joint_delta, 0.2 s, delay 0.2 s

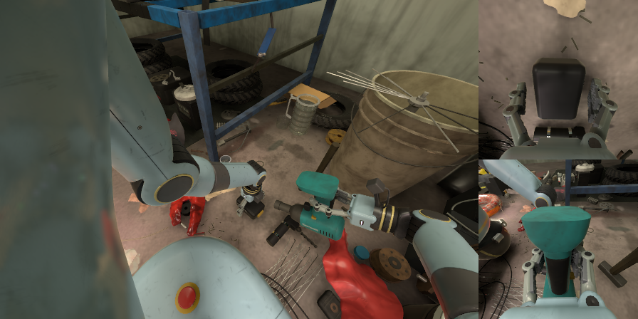R joints 45 -14 41 54 -82 63, 466 109 241, -25 89 -38, 97 26 -2, 28. L joints 25 4 52 5 -50 -87, 380 278 17, 0 0 -100, 99 10 0, 101. Torso joints 21. Head 52 50. Camera 150 61 684, 40 51 -76, 78 -62 0

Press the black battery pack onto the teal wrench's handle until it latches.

R497499510496497506472 L499500500500500500460
